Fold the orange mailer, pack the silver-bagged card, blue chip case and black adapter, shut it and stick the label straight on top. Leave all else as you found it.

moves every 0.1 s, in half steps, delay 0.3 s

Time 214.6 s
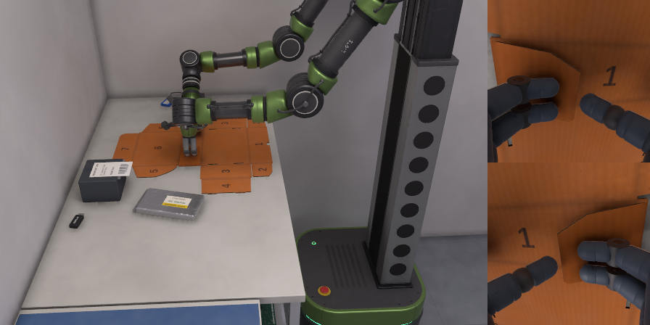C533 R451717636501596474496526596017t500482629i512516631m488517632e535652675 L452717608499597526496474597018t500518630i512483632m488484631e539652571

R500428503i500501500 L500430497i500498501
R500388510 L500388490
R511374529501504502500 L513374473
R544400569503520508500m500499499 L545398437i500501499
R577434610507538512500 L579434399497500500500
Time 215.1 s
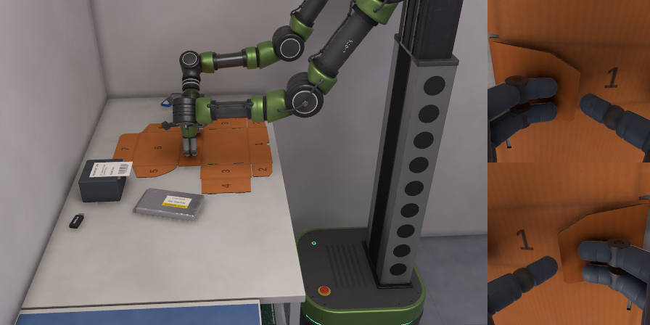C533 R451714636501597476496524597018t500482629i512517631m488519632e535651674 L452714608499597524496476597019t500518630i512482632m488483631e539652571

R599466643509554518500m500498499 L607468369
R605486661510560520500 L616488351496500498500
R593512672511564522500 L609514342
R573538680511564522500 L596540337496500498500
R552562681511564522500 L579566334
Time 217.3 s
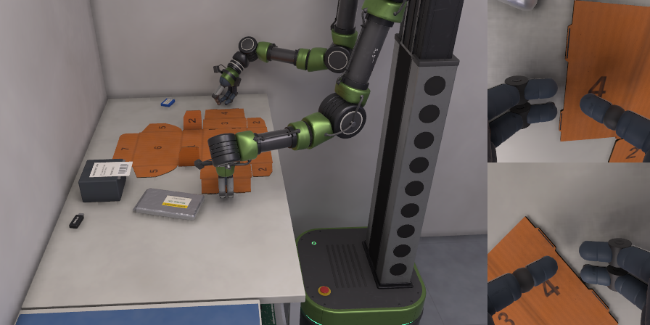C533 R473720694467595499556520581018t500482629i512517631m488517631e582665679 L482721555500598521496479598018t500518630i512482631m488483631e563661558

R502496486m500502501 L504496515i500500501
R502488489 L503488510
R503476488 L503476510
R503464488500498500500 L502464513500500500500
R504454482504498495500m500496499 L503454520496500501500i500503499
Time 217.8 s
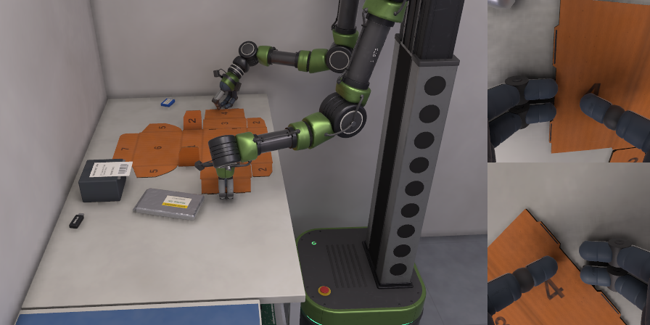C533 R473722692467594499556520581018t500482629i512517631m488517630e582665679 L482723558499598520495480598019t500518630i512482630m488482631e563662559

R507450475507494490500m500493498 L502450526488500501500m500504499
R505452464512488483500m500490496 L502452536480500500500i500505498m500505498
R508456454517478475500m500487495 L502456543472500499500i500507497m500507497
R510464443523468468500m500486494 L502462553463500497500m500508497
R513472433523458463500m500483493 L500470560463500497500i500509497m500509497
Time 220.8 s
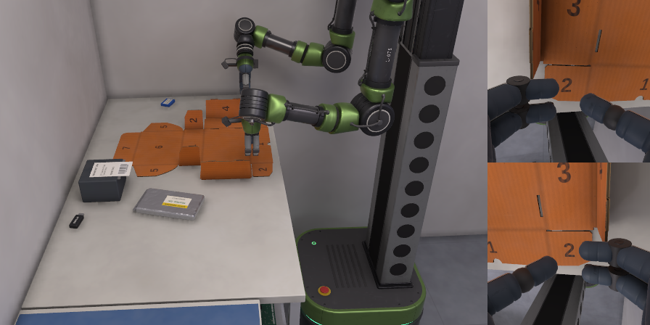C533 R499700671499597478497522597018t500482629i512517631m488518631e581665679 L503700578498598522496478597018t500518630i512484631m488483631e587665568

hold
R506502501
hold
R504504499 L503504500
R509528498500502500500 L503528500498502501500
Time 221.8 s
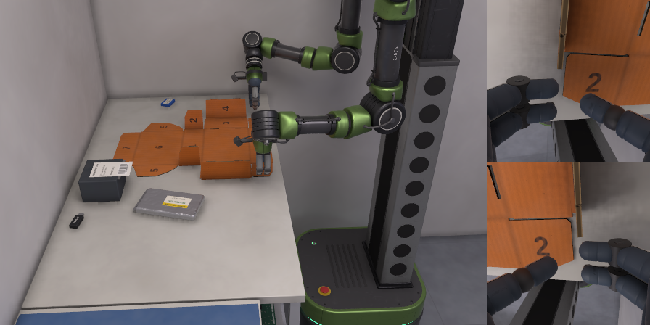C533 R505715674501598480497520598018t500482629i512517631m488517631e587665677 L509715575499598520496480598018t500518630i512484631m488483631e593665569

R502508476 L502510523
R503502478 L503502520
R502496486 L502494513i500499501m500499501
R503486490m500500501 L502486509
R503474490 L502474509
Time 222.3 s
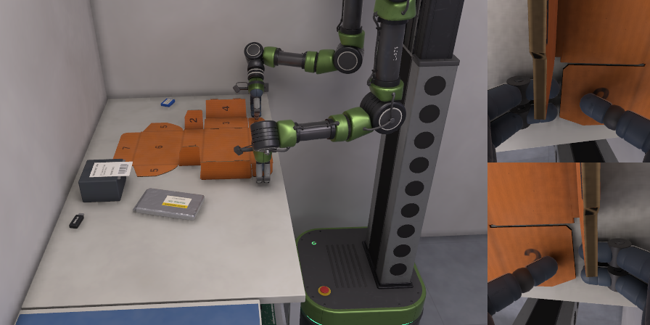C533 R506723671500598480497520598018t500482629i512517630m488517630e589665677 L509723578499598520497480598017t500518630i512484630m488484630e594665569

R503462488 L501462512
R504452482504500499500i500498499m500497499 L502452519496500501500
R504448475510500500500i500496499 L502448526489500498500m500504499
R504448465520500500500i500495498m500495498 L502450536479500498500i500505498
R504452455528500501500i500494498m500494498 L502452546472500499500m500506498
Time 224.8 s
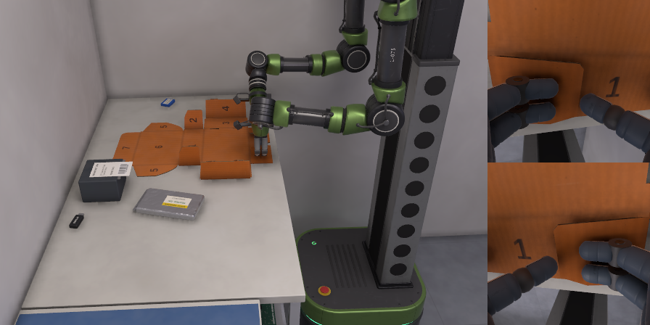C533 R507717639500597476497524597020t500481629i512518631m488519632e592665679 L508717610499597524497476597020t500519630i512482631m488481631e594665567

R364466539517500502500t500501500 L491470414467492569500t500499500m500502500
R345488533518502501500m500498499 L491486444
R338502530520500503500t500501500 L495494476m500501500
R337508529518500504500t500501500
R337510529518500504500
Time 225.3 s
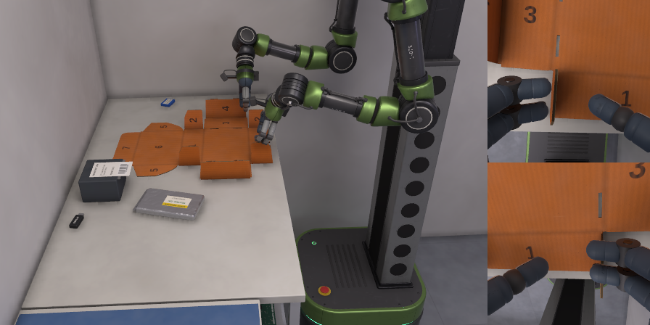C533 R494699646499599484497516599032t500475629i512523631m488524631e577665678 L507700597454589502498496600031t500525630i512477631m488476631e617660562

R347508526516500505500
R392504518514500505500
R440502510
R478500504
hold
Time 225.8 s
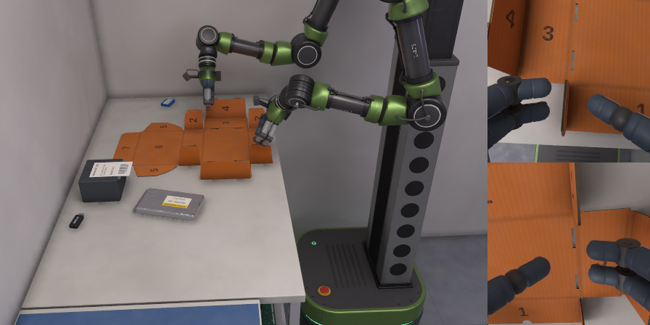C533 R461701652498600496497503600030t500476629i512523631m488524630e547658676 L505700594447585498497500600030t500525630i512477631m488477631e620659562

hold
hold
R501522502t500504500i500496500m500496500 L500522500t500496500i500504500m500504500
R501544502500502500500t500505500i500495500m500495500 L500544500t500495500i500505500m500505500
R501562502t500505500i500495500 L500562500t500495500i500505500m500505500
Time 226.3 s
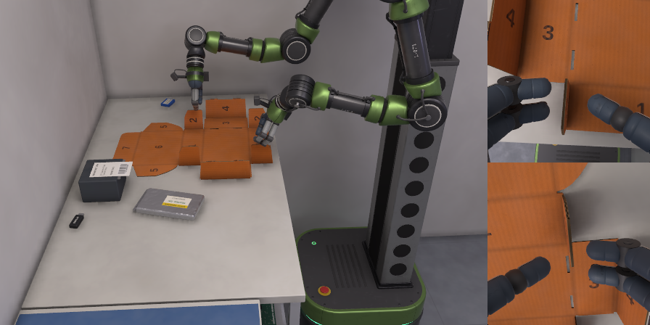C533 R453701654496600500497500600030t500476629i512523631m488524630e541655676 L506699594447585498497500600030t500525630i512477631m488477631e621659562

R501564502t500505500i500495500m500495500 L500564500t500497499i500502499m500502499
R503546500t500505500i500495500m500495500 L503548500t500492496i500506498m500506498
R503526500t500505500i500495500m500495500 Lt500495500i500505500m500505500
Rt500505500i500495500m500495500
Rt500505500i500495500m500495500 Lt500497502i500504501m500504501
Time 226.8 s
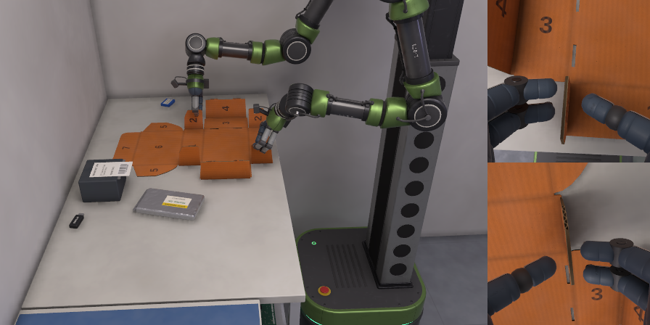C533 R453709654497600500498500600019t500482629i512518631m488519630e541655676 L505707594447585498497500600021t500519630i512482631m488482630e620659562

Rt500505500i500495500m500495500 Lt500496501i500505501m500504501
Rt500505500i500495500m500495500 Lt500495500i500505500m500505500
Rt500505500i500495500m500495500 Lt500495500i500505500m500505500
Rt500501500i500499499m500495500 Lt500495500i500506500m500505500
Rt500503498i500497498m500498499 Lt500500499i500501500m500505500
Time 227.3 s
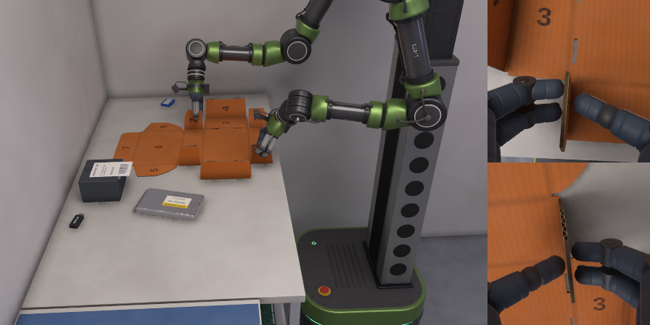C533 R453713654496600500498500600004t500489629i512510631m488511630e541655676 L505711594447585498497500600007t500513630i512489631m488488631e620659562

Rt500509493i500492495m500494496 Lt500494496i500505497m500504498
Rt500515488i500488492m500490492 L500500500t500488490i500509493m500508494
R503498500500500503500t500516488i500487492m500489492 L498500501500500497500t500483487i500513491m500511492
R511498494499500523500m500489493 L490500503502500479500i500512492
R521500492498500544500t500514490 L481500504502500456500t500485489
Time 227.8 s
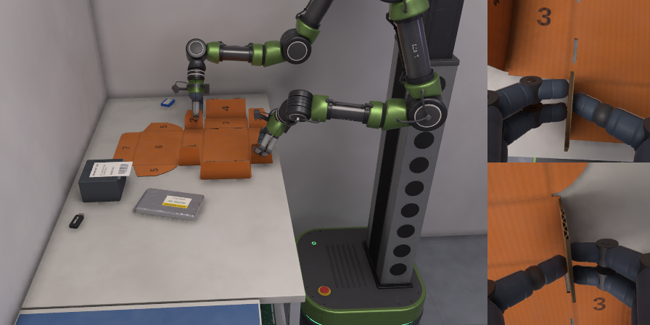C533 R453713654497600500498500600000t500492629i512508631m488508631e541655676 L506711594447585498497500600000t500510630i512493631m488493631e621659562

R530502490498500564500 L471502504502500436500
R537504493497500577500 L464506502503500423500
R541510495498498578500 L457512499501500414500
R543516498499500573500 L453516497503500413500
R546522501498500551500 L453522497502500432500
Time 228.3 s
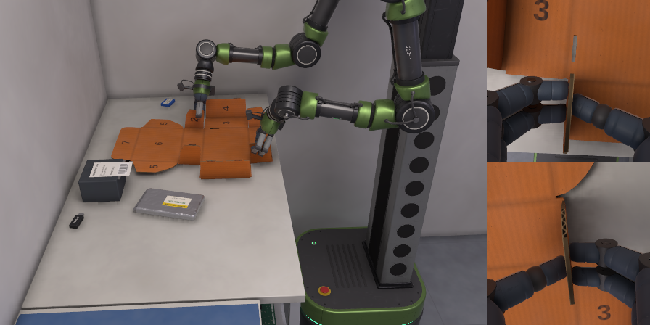C533 R454713653478598500498500600000t500493628i512507630m488508629e552660676 L504711594463593499497500600000t500507628i512493629m488493630e610662564

R546528501499500528500 L455526496
R547534500 L458532497
R547538500 L462538499501502492500t500488494i500514493
R544542499 L463542500502502499500
R539542499 L467544499501502504500
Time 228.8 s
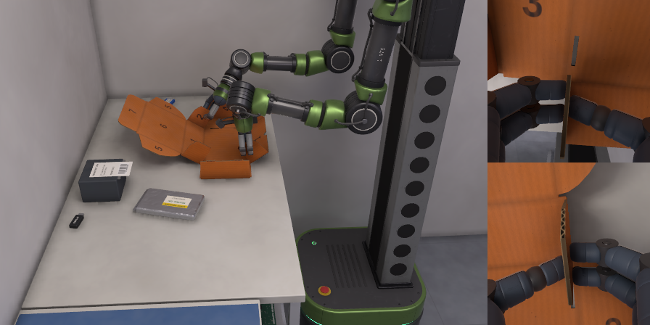C533 R460712653439579499498500600000t500493627i512508630m488508629e579665678 L497712594510600500497500600000t500505624i512491630m488491629e577664569

R533542498499498496500 L473546500501500512500i500516490m500514493
R529540499 L479546498500500517500
R522532499m500486491 L487536500
R516522498499500496500 L494524499501500512500
hold
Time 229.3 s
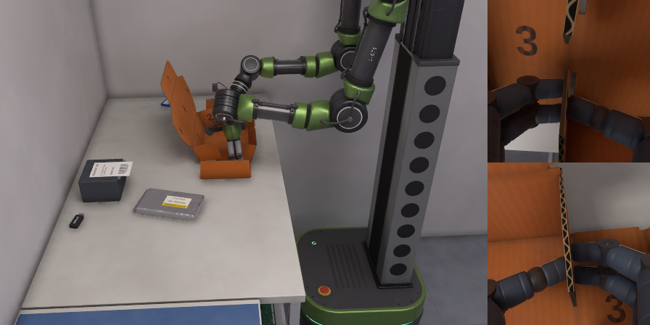C533 R467717653438578499498500600000t500495626i512509630m488509631e587665678 L489718594512599500498501600000t500505624i512490632m488491630e569663569

hold
R506510498
hold
hold
R505506496500510500500
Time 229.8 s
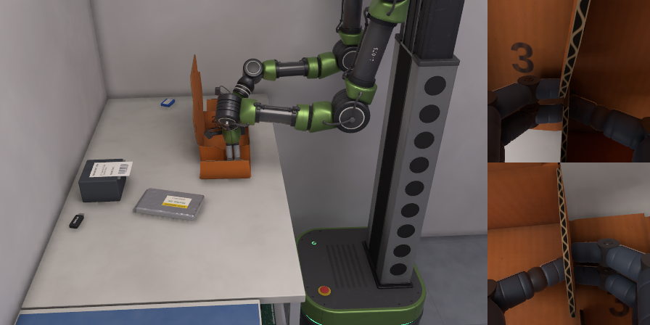C533 R469720653438579499499500600000t500495626i512509630m488509631e588665679 L487721594505600499497501600000t500505625i512491632m488491630e571664569

R502506493499518506500 L500512500
R502506493499520518500 L500514500
R501506494501514532500 Li500516489m500513494
R502506496501506542500 L500516500
R502506499503502545500 Lt500491495i500513492m500510496
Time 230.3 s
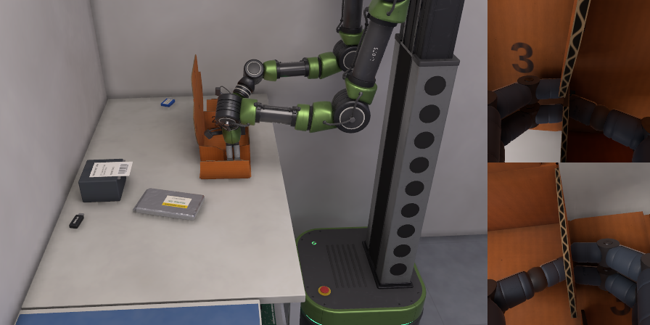C533 R469720653438578502503500600000t500495626i512509630m488509631e589665679 L487721594505600499497501600000t500505625i512491632m488491630e571664569

R503506500502502533500 L500512500t500497499i500505498m500504499
Lt500501500i500499500m500499500
L500508500t500502500i500498500m500498500
L502500499t500501500i500499500m500499500
R502506499 L502470499t500501500i500499500m500499500
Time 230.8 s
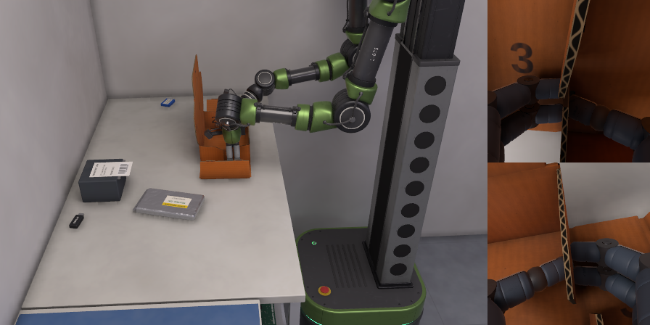C533 R469720653421561507509500600000t500494627i512508631m488509630e597664680 L487721594505600499497501600000t500505625i512490632m488491630e571664569

L503440498t500507501i500492500m500494500
Rt500512492i500486490 L506414498t500517503i500485499m500488501
L506408498501500502500i500488499
L500416507504502519500t500510502i500494499
L495428516510502540500t500504502m500497500
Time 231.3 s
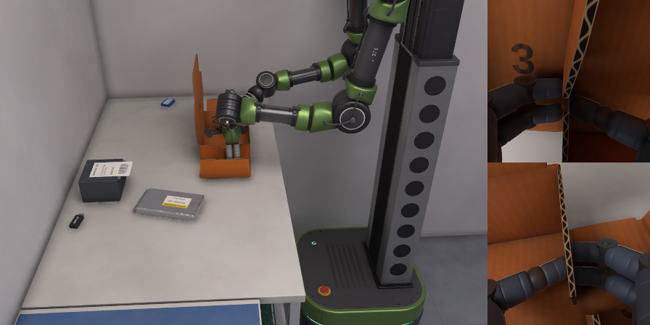C533 R469720653420560507509500600000t500494627i512508631m488509630e597664680 L487719594505600500497500600004t500509625i512487632m488488630e571664569

L491436524515504556500i500501500
L489442526517504560500i500501500
L492458519513502545500
hold
L498490504
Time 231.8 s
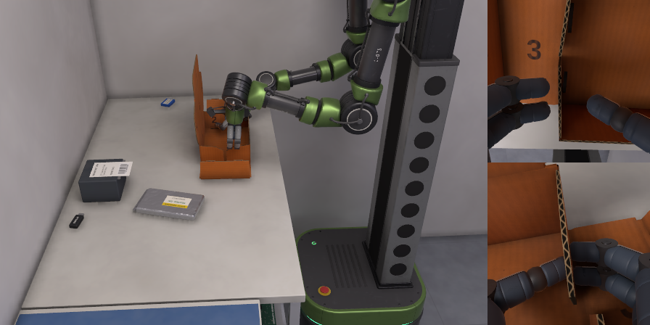C533 R469720653420560508509500600000t500494627i512508631m488509630e597664681 L486703596488599504499496600030t500524629i512476631m488477631e578665569

L498496501501500504500
L500498500
hold
Ri500485489m500487493 L502498493
L507492455504500495500
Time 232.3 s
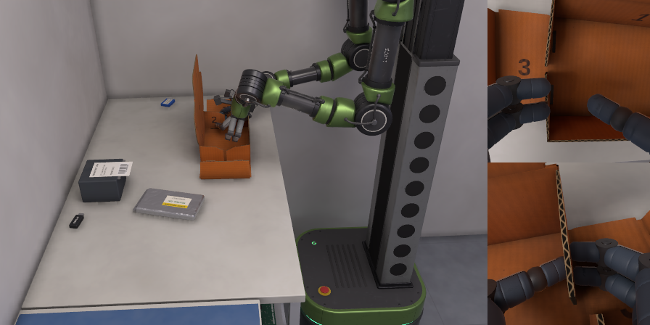C533 R469720653420560508509500600000t500494627i512508631m488509630e597664680 L485698598469595510501490599030t500524630i512477631m488477631e585665568

L510484410507502492500
L512480372510502487500
L512480354512502486500
L507488348512502486500
L502502352512502486500
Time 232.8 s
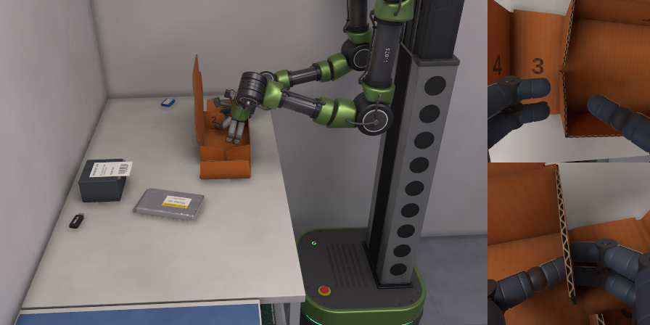C533 R469720653420560508509500600000t500494627i512508631m488509630e597664680 L486696590471595512501488599030t500524630i512477631m488477631e585665568

L493538380512504486500
L488574417511502484500
L488596464507502482500
L493598500502500483500
L496590535500500483500
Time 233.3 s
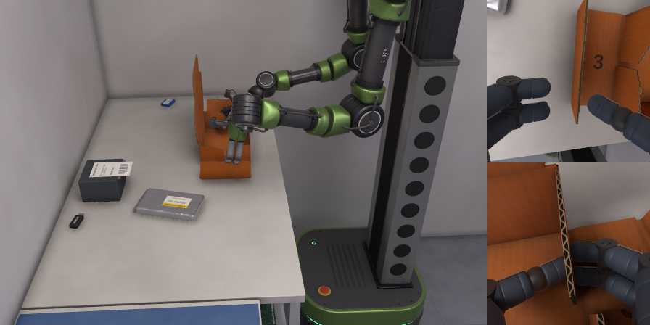C533 R469720653420560508509500600000t500494627i512508631m488509630e597664680 L486697563480596522502478598030t500524630i512477631m488477631e577664564

Rt500512493i500485488m500488494 L500580557500500483500
L499568566500500483500
L499556566499500486500
L499540558499500488500
L500528550500500493500
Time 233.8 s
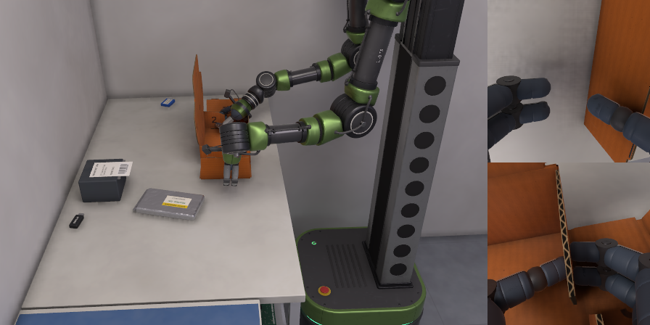C533 R469720653420560508509500600000t500494627i512508631m488509630e597664680 L485716566492597524499476597030t500524629i512477631m488477631e571663562

L502516543501500494500
L502510536
L502502526510500500500t500503502
L502496516521498502500t500504502
L503486510542494506500
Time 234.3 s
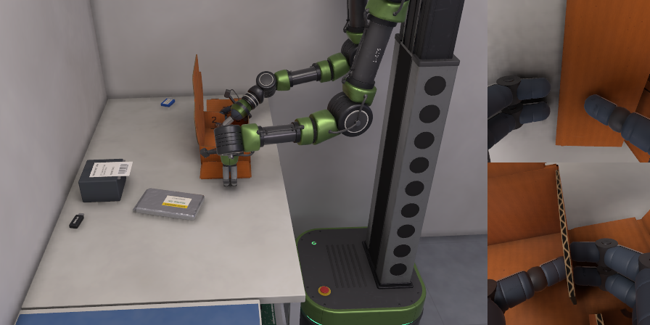C533 R469720653420560508509500600000t500494627i512508631m488509630e597664680 L484722576499597524498476597028t500522628i512477631m488477631e569663564

Ri500484487 L502478506561490512500t500504502
L502468506573484518500
L500464507578480524500t500501501i500502499m500502500
L501460512572478526500t500496498i500504498m500504499
L502456516560482530500t500493496i500506497m500506498
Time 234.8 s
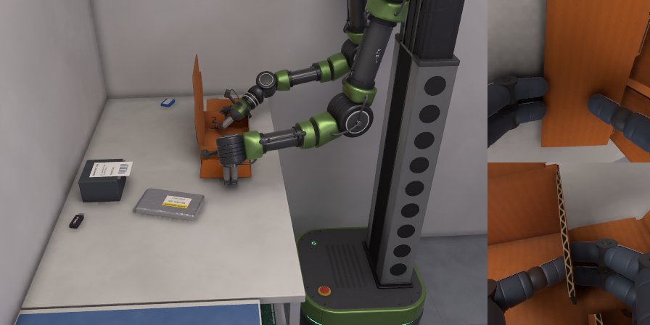C533 R469720653420560508509500600000t500494627i512508631m488509630e597664680 L484720578495589545496455589034t500525630i512474632m488474631e569663563

L504452529540490530500t500490495i500509496m500509498
L505454541519498533500t500494497m500507500
L505458554495506531500t500500501i500503499m500503501
L504464559477512529500t500504502i500499501m500499501
L494472566462516526500t500505502i500497501m500498501
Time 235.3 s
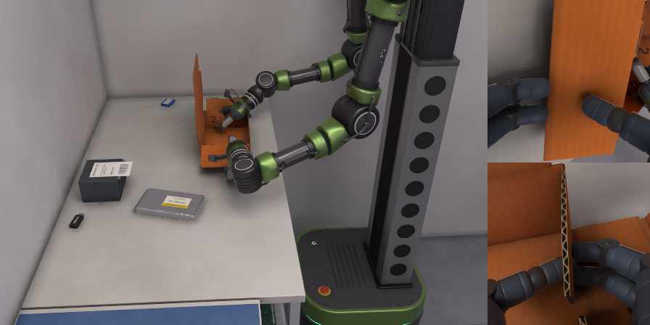C533 R469720653420560508510500600000t500494627i512509631m488509630e597664680 L484711581475562574499423564023t500518626i512479629m488477628e573664561

L486480568453516520500t500506502i500497502m500496502
Ri500483485m500488494 L485492561452508516500t500506502i500497502
L490502547455498513500i500498501
L498510531459488515500
L503516518462484516500t500499500
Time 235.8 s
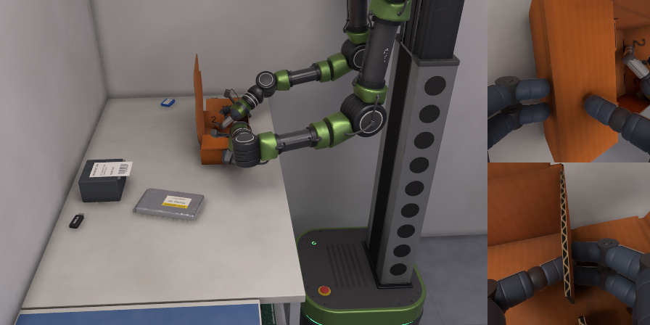C533 R469720653420560507509500600000t500494627i512509631m488509630e597664680 L483706593470571564517438577030t500523628i512476630m488477630e579665565

L505516506463482520500t500496498i500503499m500503499
L504516499462482523500
L505514494463480525500t500497499i500503499
L504514492464480529500i500503499
L506512491467478532500m500502500
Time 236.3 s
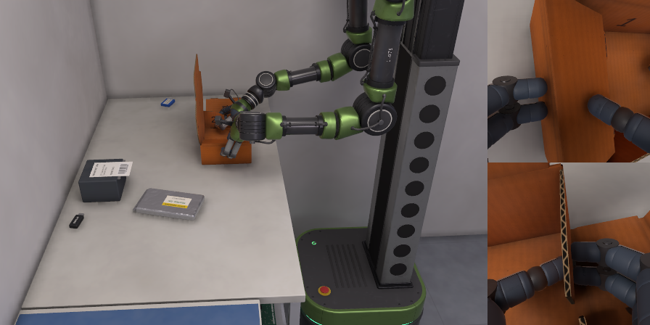C533 R469720653420560507509500600000t500494627i512508631m488508630e597664680 L482708598458582539515464592032t500524628i512475630m488476630e587665568

L506514488468476534500t500498500
L498528487476482528500i500501500
L489538488487490522500
L481550492
L479556495496498508500t500497500i500501500m500501500
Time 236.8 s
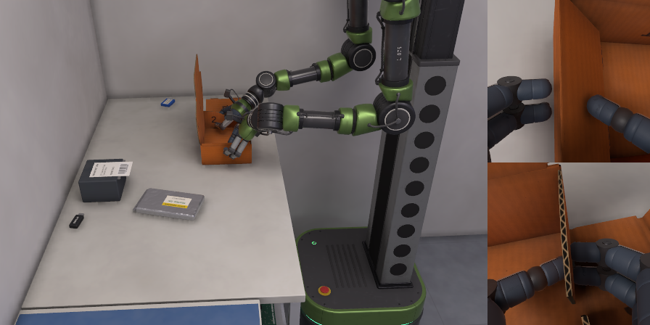C533 R469720653420560507509500600000t500494627i512508631m488508630e597664680 L482710596438577513506489599028t500524628i512478629m488479630e600664567

L482552496494496502500t500496499i500502500m500502500
L489542496493494500500t500495499
Lt500494498m500502499
Lt500494498i500502499m500502499
Lt500494498i500503499m500503499
